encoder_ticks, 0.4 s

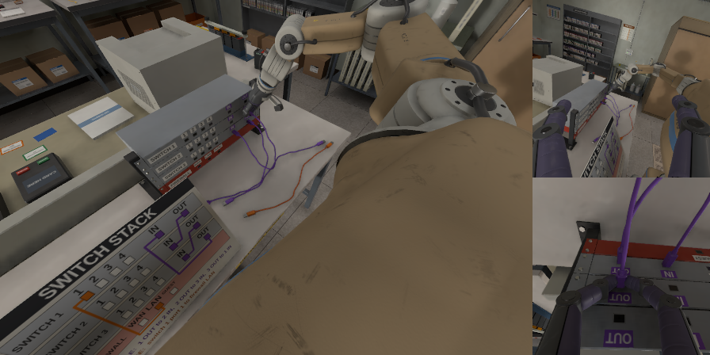R joints 97 68 -109 90 -49 -8 19, 497 -479 963, 49 2 -87, -4 100 0, 7, tips 0 -12 145, 0 11 145. L joints 35 75 -2 130 -31 37 -152, 319 179 1325, 20 -98 -7, -93 -21 30, 126, tips 0 75 146, 0 -74 147. Torso joints 557. Base. Head -50 56. Camera 63 -55 1415, 36 -43 -83, -77 -64 0
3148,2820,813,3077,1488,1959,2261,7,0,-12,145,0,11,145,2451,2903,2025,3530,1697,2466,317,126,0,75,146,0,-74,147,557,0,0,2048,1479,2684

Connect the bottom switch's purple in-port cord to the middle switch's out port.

3148,2817,813,3071,1487,1962,2259,16,0,-18,145,0,17,145,2451,2903,2024,3530,1697,2466,317,126,0,75,146,0,-74,147,557,0,0,2048,1479,2684
